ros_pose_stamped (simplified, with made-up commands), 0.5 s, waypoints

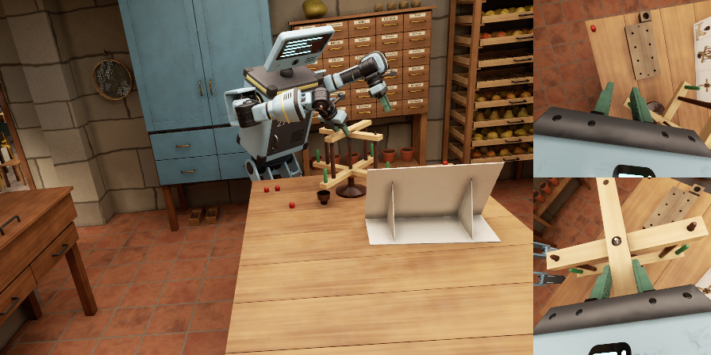R 575 -106 1093, -10 62 -78, 99 17 0, 36. L 558 207 1124, 37 19 -91, 47 -88 1, 30. Base. Camera 1759 -1283 1567, -78 51 -36, 58 81 -11
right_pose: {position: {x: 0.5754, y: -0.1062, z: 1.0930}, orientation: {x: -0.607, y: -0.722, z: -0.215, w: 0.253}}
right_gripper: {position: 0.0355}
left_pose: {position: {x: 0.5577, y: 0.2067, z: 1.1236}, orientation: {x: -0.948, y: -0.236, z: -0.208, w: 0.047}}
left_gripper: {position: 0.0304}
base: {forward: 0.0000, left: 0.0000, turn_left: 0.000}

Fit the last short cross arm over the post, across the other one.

right_pose: {position: {x: 0.5756, y: -0.1067, z: 1.0803}, orientation: {x: -0.607, y: -0.722, z: -0.216, w: 0.254}}
right_gripper: {position: 0.0000}
left_pose: {position: {x: 0.5577, y: 0.2066, z: 1.1233}, orientation: {x: -0.948, y: -0.236, z: -0.208, w: 0.047}}
